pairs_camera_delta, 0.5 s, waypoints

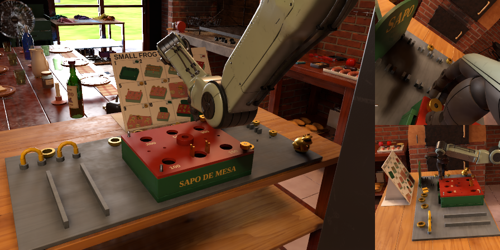R 53 -34 1117, -3 92 40, 92 -12 36, 23, tips 18 33 149, 31 75 150, 7 76 149, -14 52 67. Base. Camera 522, 3 -92 -39

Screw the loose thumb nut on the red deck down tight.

position x=+1 y=+1 z=-2 rotation rx=+1.3 ry=-40.1 rz=-17.6 grip=+6 thumb thumb_x=-1 thumb_y=-1 thumb_z=+0 index index_x=+0 index_y=+4 index_z=+0 middle middle_x=+0 middle_y=+4 middle_z=+0 ring ring_x=+0 ring_y=-1 ring_z=+4 | base forward=+0 left=+0 turn_left=+0.0
